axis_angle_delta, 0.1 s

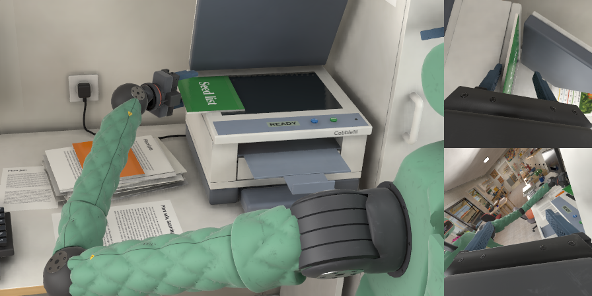R 551 -146 501, -6 99 -12, 91 0 -42, 110. L 902 334 238, 57 -81 -12, 0 -15 99, 65. Camera -831 649 1044, 85 -20 -49, -21 -98 4

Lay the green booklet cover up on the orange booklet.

right position: 0.0 0.0 0.0; rotation: 0.73 -0.68 -0.03 0.1
left position: 0.0 0.0 0.0; rotation: -0.68 0.72 -0.13 0.1; gripper: 2.5
